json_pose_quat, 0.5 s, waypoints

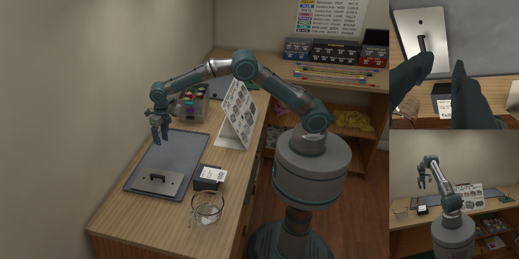R 685 194 204, 0 0 -100, -34 -94 0, 34. Base. Camera 151 1312 1116, 26 -77 -58, -95 -30 -3
{"arm": {"position": [0.685, 0.194, 0.204], "rotation": [0.001, 0.985, -0.174, -0.001], "gripper": 0.034}, "base": [0.000, 0.000, 0.000]}

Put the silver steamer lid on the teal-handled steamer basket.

{"arm": {"position": [0.695, 0.280, 0.071], "rotation": [0.001, 1.000, 0.008, -0.002]}}
